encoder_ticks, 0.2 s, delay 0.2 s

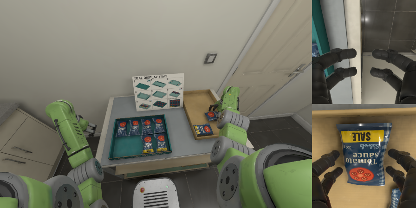R joints 36 45 22 19 148 103 -69, 558 -544 38, 0 0 -100, -100 -2 0, 87, tips 19 -51 146, 18 51 147, -18 51 146, -18 -51 146. L joints 29 -14 70 63 105 165 -14, 435 393 135, 0 0 -100, 0 100 0, 24, tips 19 20 131, 18 -20 131, -18 -20 131, -18 19 130. Torso joints 766. Base. Camera 111 -8 759, 64 -6 -76, -9 -100 0
2458,2561,2297,2259,3727,3225,1258,87,19,-51,146,18,51,147,-18,51,146,-18,-51,146,2379,1887,2840,2764,3239,3926,1885,24,19,20,131,18,-20,131,-18,-20,131,-18,19,130,766,0,0,2048

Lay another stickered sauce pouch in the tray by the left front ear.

2458,2564,2285,2261,3734,3212,1265,87,19,-52,146,18,52,147,-18,51,146,-18,-52,146,2379,1887,2840,2764,3239,3926,1885,24,19,20,131,18,-20,131,-18,-20,131,-18,20,131,766,0,0,2048
